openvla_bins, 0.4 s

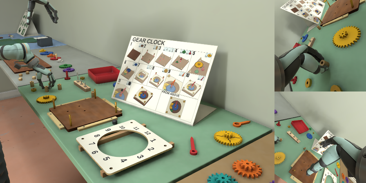R -365 -269 1015, 2 94 35, 83 -21 51, 81, tips 13 -10 103, 18 89 104, 3 90 105. L -449 -24 1312, 2 93 36, -100 2 -1, 21, tips 13 -22 105, 18 -55 106, 4 -56 105. Base. Camera 461, -2 -93 -36

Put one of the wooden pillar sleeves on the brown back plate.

128 128 128 128 128 128 255 128 128 128 128 128 128 128 128 128 128 131 129 128 128 128 35 128 127 128 128 130 128 128 133 128 128 128 128
